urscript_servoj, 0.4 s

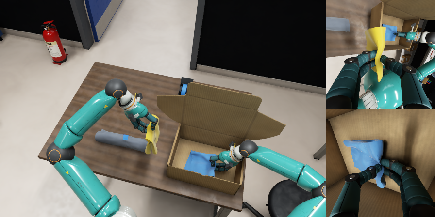R joints 133 69 -100 111 -61 52 -31, 485 -60 37, -1 44 -90, 0 -90 -44, 0, tips 0 -5 142, 12 8 145, -12 9 146. L joints 147 92 -78 94 -42 98 -38, 442 229 308, 2 -49 -87, 5 -87 49, 0, tips 0 6 142, 12 -11 146, -12 -11 146. Torso joints 350. Base. Camera -82 41 1184, 58 15 -80, 27 -96 1
servoj([2.3230, 1.2056, -1.7373, 1.9356, -1.0637, 0.9108, -0.5351]) # right
rq_move(255) # right
set_thumb([0.000, -0.005, 0.142]) # right
set_index([0.012, 0.008, 0.145]) # right
set_middle([-0.012, 0.009, 0.146]) # right
servoj([2.5676, 1.6038, -1.3530, 1.6489, -0.7285, 1.7028, -0.6606]) # left
rq_move(255) # left
set_thumb([0.000, 0.006, 0.142]) # left
set_index([0.012, -0.011, 0.146]) # left
set_middle([-0.012, -0.011, 0.146]) # left
set_torso([0.350])
set_base([0.000, 0.000, 0.0000])

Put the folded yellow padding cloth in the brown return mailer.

rq_move(206) # right
set_thumb([0.000, -0.021, 0.146]) # right
set_index([0.012, 0.021, 0.147]) # right
set_middle([-0.012, 0.020, 0.146]) # right
set_thumb([0.000, -0.012, 0.132]) # left
set_index([0.012, 0.008, 0.137]) # left
set_middle([-0.012, 0.007, 0.137]) # left
set_base([0.000, 0.000, 0.0001])
